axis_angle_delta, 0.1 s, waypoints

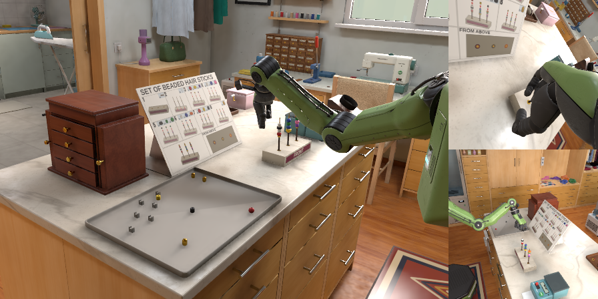R 532 -540 148, -15 5 -99, 29 -95 -9, 16, tips 17 25 106, 17 68 108, 6 43 74, -10 40 66. Base. Camera 279 697 551, 27 -89 -36, -95 -31 4

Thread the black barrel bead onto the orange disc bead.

position: 3.1 8.7 -2.7; rotation: 0.13 0.11 0.99 17.7; gripper: 1.4; thumb: 0.0 0.2 0.0; index: 0.0 -0.3 0.0; middle: 0.0 0.1 0.0; ring: 0.0 0.0 0.1
base: 0.0 0.0 0.0
